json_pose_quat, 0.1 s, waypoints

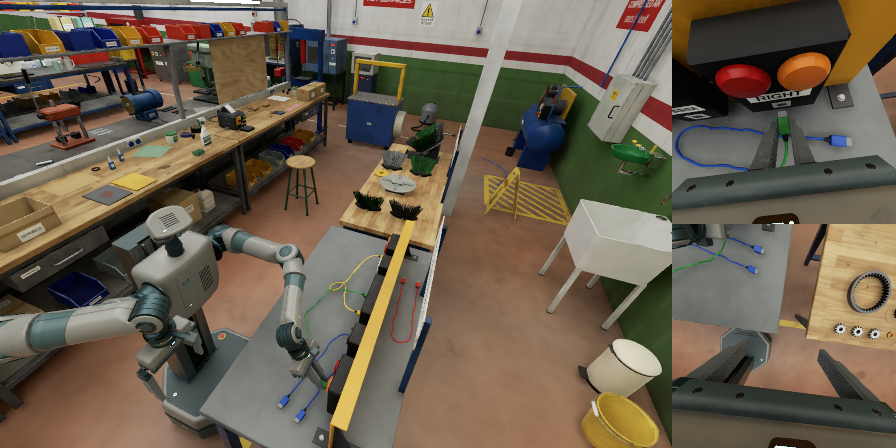R 455 -383 364, 0 0 -100, 0 -100 0, 128. L 776 -123 71, 50 1 -87, 0 -100 0, 21. Base. Camera 978 -636 1210, -27 76 -59, 93 37 5
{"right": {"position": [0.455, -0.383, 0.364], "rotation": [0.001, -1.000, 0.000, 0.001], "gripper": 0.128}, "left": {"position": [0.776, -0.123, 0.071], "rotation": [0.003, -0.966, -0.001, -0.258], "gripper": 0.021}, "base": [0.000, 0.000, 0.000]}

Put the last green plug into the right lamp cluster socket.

{"right": {"position": [0.455, -0.382, 0.364]}, "left": {"position": [0.787, -0.123, 0.070], "rotation": [0.002, -0.966, -0.001, -0.258], "gripper": 0.000}, "base": [0.000, 0.000, -0.001]}
